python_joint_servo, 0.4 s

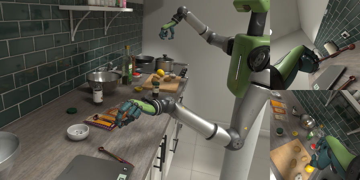R joints 89 81 -54 105 93 -88 10, 470 -418 332, 0 0 -100, 97 26 0, 13, tips 17 27 106, 18 67 107, 6 43 74, -10 40 66, -21 39 59. L joints 17 13 8 103 -50 -47 46, 626 481 143, 57 60 -56, -42 -37 -83, 1, tips 15 -37 124, 24 -53 125, 6 -54 125, -10 -43 56, -22 -42 51. Camera 494 1142 515, 11 -93 -34, -99 -13 2
right.servo_j([1.558, 1.409, -0.947, 1.835, 1.621, -1.527, 0.178])
right.gripper.move(0.013)
right.move_thumb(0.017, 0.027, 0.106)
right.move_index(0.018, 0.067, 0.107)
right.move_middle(0.006, 0.043, 0.074)
right.move_ring(-0.010, 0.040, 0.066)
right.move_little(-0.021, 0.039, 0.059)
left.servo_j([0.302, 0.226, 0.132, 1.792, -0.864, -0.818, 0.809])
left.gripper.move(0.001)
left.move_thumb(0.015, -0.037, 0.124)
left.move_index(0.024, -0.053, 0.125)
left.move_middle(0.006, -0.054, 0.125)
left.move_ring(-0.010, -0.043, 0.056)
left.move_little(-0.022, -0.042, 0.051)

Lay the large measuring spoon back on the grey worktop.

right.gripper.move(0.014)
right.move_thumb(0.017, 0.026, 0.107)
right.move_index(0.017, 0.067, 0.107)
right.move_middle(0.006, 0.044, 0.074)
left.servo_j([0.304, 0.225, 0.128, 1.866, -0.607, -1.176, 0.730])
left.gripper.move(0.000)
left.move_thumb(0.017, -0.053, 0.118)
left.move_index(0.022, -0.044, 0.121)
left.move_middle(0.005, -0.047, 0.121)
left.move_little(-0.021, -0.041, 0.051)
